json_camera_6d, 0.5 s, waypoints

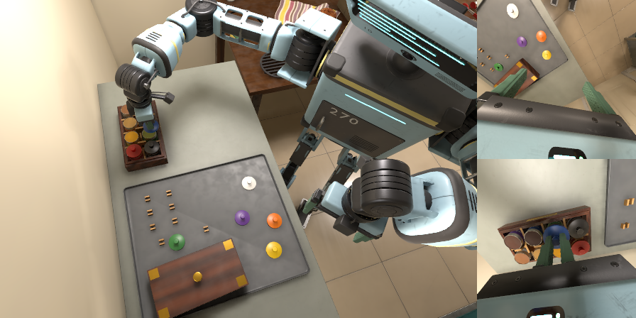R -298 -119 944, -7 45 89, 28 87 -41, 14. L 204 137 611, -8 45 89, 86 49 -16, 110. Base. Camera 946, 8 -45 -89
{"right": {"position": [-0.298, -0.119, 0.944], "rotation": [0.956, -0.221, 0.191, 0.283, 0.866, -0.412], "gripper": 0.014}, "left": {"position": [0.204, 0.137, 0.611], "rotation": [0.509, -0.749, 0.424, 0.856, 0.489, -0.165], "gripper": 0.110}, "base": [0.000, 0.000, 0.000]}

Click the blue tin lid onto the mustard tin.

{"right": {"position": [-0.333, -0.168, 0.982], "rotation": [0.956, -0.220, 0.192, 0.282, 0.867, -0.410], "gripper": 0.000}, "left": {"position": [0.204, 0.137, 0.611], "rotation": [0.509, -0.749, 0.424, 0.856, 0.489, -0.165], "gripper": 0.110}, "base": [0.000, 0.000, 0.000]}
